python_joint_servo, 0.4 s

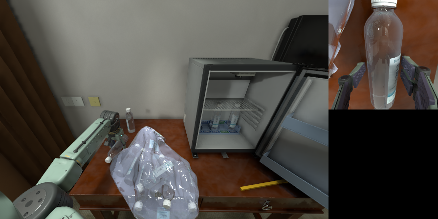R joints -100 89 84 79 -80 -85 2, 550 565 34, 12 18 -98, -33 94 13, 68. Torso joints 599. Base. Camera 235 46 586, 76 44 -48, 50 -87 0
arm.servo_j([-1.745, 1.545, 1.468, 1.382, -1.405, -1.487, 0.040])
arm.gripper.move(0.068)
torso.move(0.599)
base.move(0.000, 0.000, 0.000)

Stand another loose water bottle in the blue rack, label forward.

arm.servo_j([-1.746, 1.542, 1.469, 1.385, -1.402, -1.486, 0.039])
arm.gripper.move(0.046)
